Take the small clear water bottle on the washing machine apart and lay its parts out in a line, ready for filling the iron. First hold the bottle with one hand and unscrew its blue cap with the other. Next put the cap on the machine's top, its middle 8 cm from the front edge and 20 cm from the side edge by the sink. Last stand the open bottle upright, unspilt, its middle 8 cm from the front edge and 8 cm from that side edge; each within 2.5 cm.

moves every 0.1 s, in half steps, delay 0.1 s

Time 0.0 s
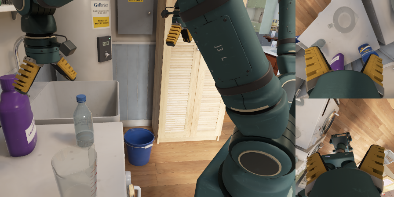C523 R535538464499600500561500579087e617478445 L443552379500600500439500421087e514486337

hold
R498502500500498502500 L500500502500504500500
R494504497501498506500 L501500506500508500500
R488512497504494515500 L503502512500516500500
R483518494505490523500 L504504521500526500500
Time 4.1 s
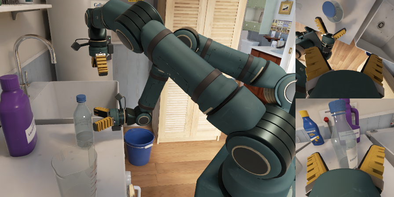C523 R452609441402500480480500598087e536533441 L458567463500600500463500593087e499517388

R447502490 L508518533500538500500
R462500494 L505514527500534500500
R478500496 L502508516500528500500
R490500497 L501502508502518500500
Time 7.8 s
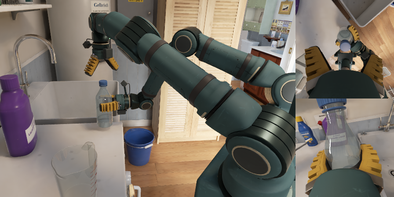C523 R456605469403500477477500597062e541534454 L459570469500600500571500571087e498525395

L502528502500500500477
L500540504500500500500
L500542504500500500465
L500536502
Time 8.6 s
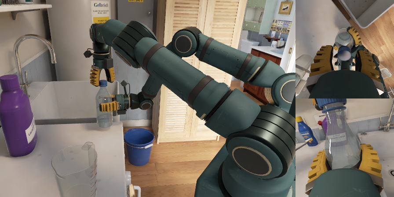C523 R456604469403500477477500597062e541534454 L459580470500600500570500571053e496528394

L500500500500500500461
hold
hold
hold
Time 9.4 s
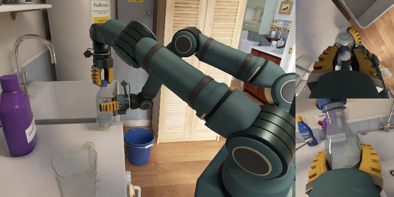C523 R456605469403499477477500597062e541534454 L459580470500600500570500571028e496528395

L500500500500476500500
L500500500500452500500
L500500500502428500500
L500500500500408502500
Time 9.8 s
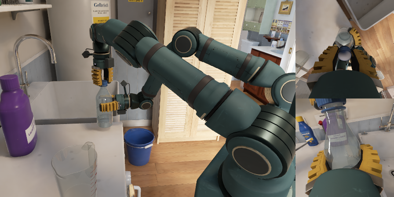C523 R456605469403500476476501597061e541534455 L459580470500600500558500582028e497528395

L500500500500394500500
L500500502500388500500e504496502
L500500502500386500500
R500498498502500500500 L500500500500386500500
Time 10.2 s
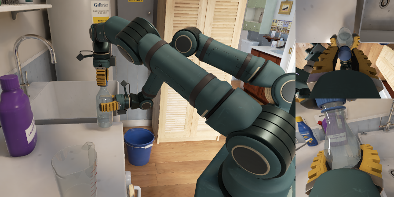C523 R456605469403500477477501597062e541534454 L459580470500600500491500600028e498526395

L500502500500388500500
L500500502500386500500
L500500502500386502500
L500500502500386502500
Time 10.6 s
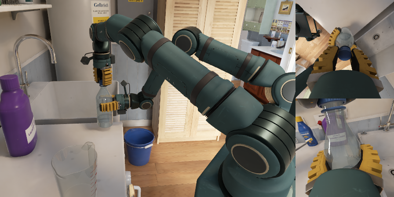C523 R456605469403500477477501597062e541534455 L459580470501600500422500563028e500524396

L500500502500388500500
L500500502500388500500
L500502502500386500500
L500502500500386500500
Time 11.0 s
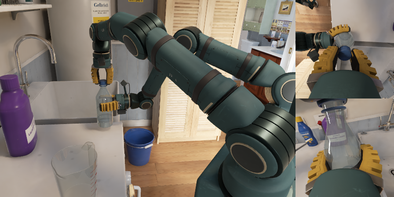C523 R456605469403500477477502597062e541534455 L459579470500600500401500488028e502523398

L500500500500388500500
L500500502500388500500
L500500502500388500500
R500500498 L500502502500388500500
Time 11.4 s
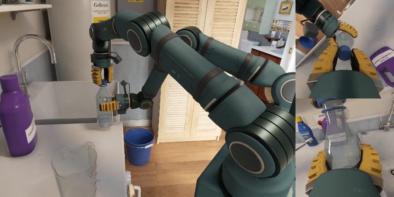C523 R456604469403500477477501597062e541534454 L459579470500600500441500419028e505521400

L500502500500388500500
L500502500500388500500
L500500502500388500500
L500500502500388500500
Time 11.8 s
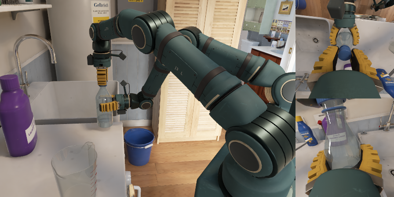C523 R456605469403500477477501597062e541534454 L459579470500600500516500401028e508520402

L500500502502386500500
L500500500502388502500
L500500500500394500500
L500500500500414500500
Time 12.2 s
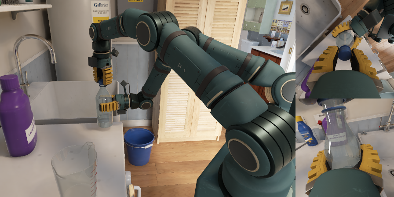C523 R456605469403500477477500597062e541534454 L459579470500600500582500442028e510520404

L500500500500440500500
L500498500500470500500
L500494500
L500490500500498500500
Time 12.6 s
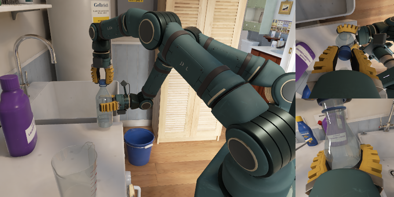C523 R456604469403500477477500597062e541534454 L459579470500600500599500485028e512520405

L500490500
L502494500
hold
hold
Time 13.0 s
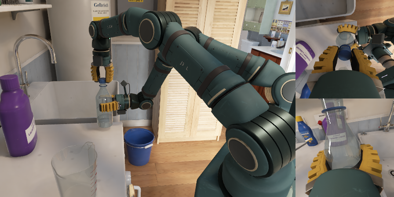C523 R456604469403500477477500597062e541534454 L459577470500600500599500486028e512520405

hold
L500490498500506500500
L501480494500512500500
L502476478500520500500
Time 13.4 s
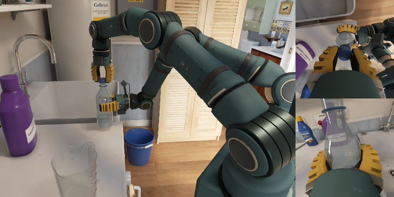C523 R456605469403500477477500597062e541534454 L459577470500600500599500485028e512519405

L505480456500528500500
L508484428500532500500e503426436
L510492411500532500500e503424422
L511506401500532500500
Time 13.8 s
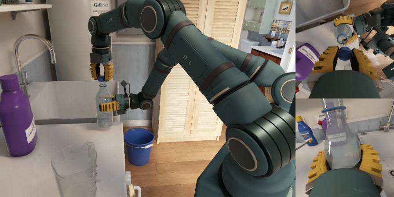C523 R456605469403500477477500597062e541534454 L460573462500600500594500467028e513509397

L513524401500532500500
L511550417498530500500
L507576434498532500500
L505598454498532498500
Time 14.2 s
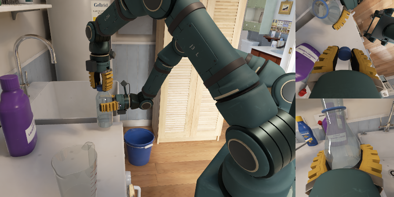C523 R456604469403500477477500597062e541534454 L463577442499600500585501447028e514497382

L503606472500532498500
L502606486500530500500
L501608494500532500500
L500606498500532500500
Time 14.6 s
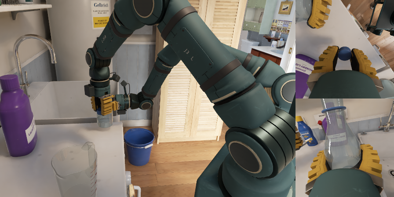C523 R456604469403500477477500597062e541534454 L463599435500600500570499429028e508502382

L500608498502532500500
L500598500502530502500
L500586500500528502500
L500566502500522500500
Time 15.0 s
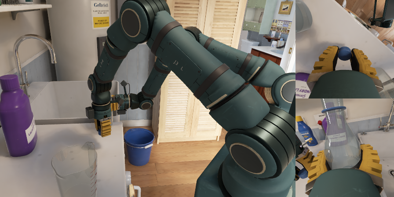C523 R456605469403500477477500597062e541534454 L463621435500600500552500415028e501513388

L500552500500516500500
L500536500
L500522500
L500512498
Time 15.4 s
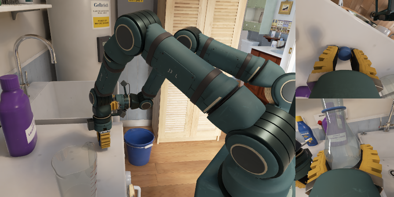C523 R456605469403500477477500597062e541534454 L463632435500600500541500409028e498520391

L500506498502500500524
hold
L500502500500500500500
hold
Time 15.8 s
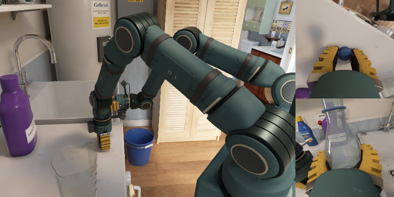C523 R456604469403500477477500597062e541534454 L463634435500600500541500409028e498521391

hold
hold
hold
hold
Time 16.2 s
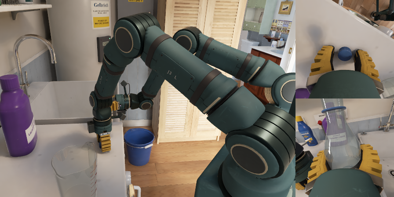C523 R456605469403500477477500597062e541534454 L463634435500600500541500409049e498521391

L500490500
L500476500
R500500496 L500454496
R501500494 L501438492e509458471
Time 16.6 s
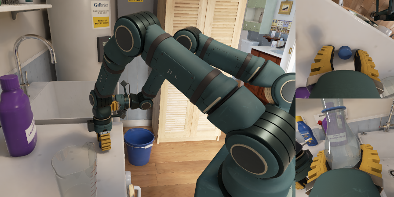C523 R456605469403500477477500597062e541534454 L463632435500600500541500409049e498520391

R502504486 L502426482
R502506482 L503422472500500500503
R502508478 L506422464
R502508478 L506424460500500500506
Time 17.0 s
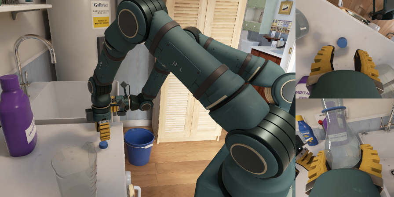C523 R456605466403500477477500597062e541534453 L464618432500600500541500409049e501510384

R502510478 L505426458
R502512484 L505428456
R501514490 L504434460498500498500
R500512496 L504446468498500498506
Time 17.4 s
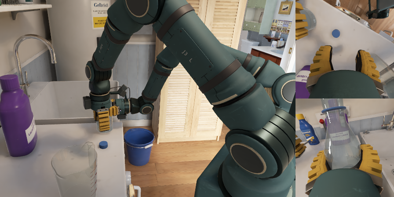C523 R457607462403500477477500597062e540534452 L465602423499600501541501409057e506498373

R500510500 L502462478
R500506500500500500519 L502476486
hold
hold
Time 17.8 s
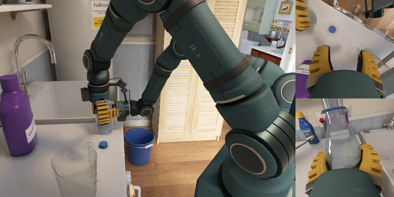C523 R457609462403500477477500597062e539536452 L466593418500600500541500409064e509493366

hold
hold
hold
hold
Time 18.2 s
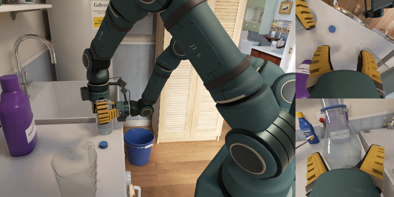C523 R457610462403500477477500597087e539536452 L466593418500600500541500409064e509493366

hold
R508500503
R520498504
R537498508
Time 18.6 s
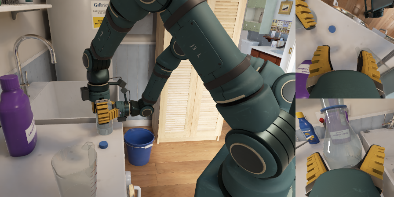C523 R457610462403500477477500597087e539536452 L466593418500600500541500409064e509493366

R553498512
R569498516e517478514
R576492519
R575488516
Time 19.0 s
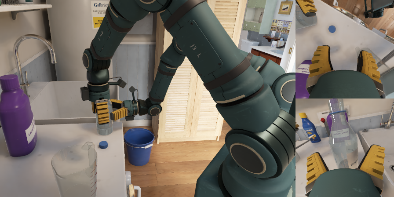C523 R468609464403500478478500597087e542532455 L466593418500600500541500409064e509493366

R569484516
R553486512
R533490508
R516496504
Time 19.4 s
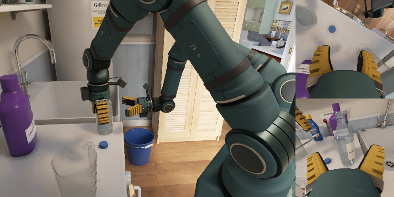C523 R482606467403500478478500597087e547527459 L466593418500600500541500409064e509493366

hold
hold
hold
hold
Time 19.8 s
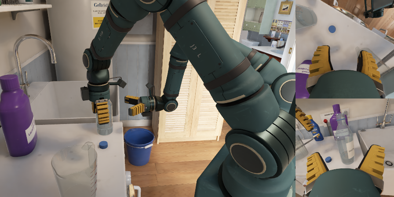C523 R484606468403500477477500597087e548526459 L466593418500600500541500409064e509493366

hold
hold
hold
hold
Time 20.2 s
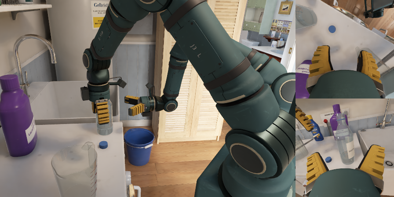C523 R484606468403500477477500597087e548526459 L466593418500600500541500409064e509493366

hold
hold
hold
hold
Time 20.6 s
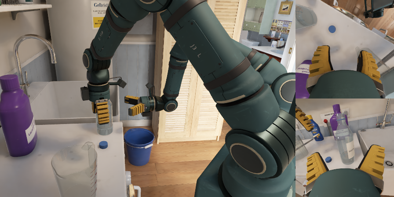C523 R484606468403500477477500597087e548526459 L466593418500600500541500409064e509493366

done
